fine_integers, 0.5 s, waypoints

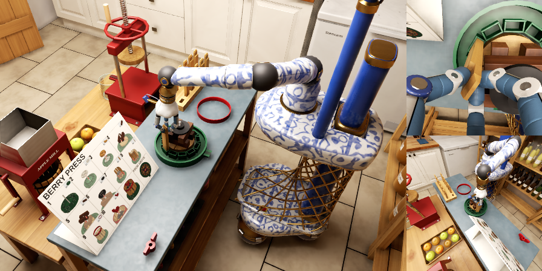R 495 385 165, 6 8 -99, -45 -89 -10, 5, tips 0 -13 147, 7 6 145, -6 6 145. Base. Camera -34 1184 1164, 28 -61 -74, -90 -43 1
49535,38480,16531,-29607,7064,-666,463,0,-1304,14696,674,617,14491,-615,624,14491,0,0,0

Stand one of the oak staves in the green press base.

49632,38480,14614,-29608,7061,-666,731,0,-1416,14699,802,747,14511,-742,753,14509,0,-13,0
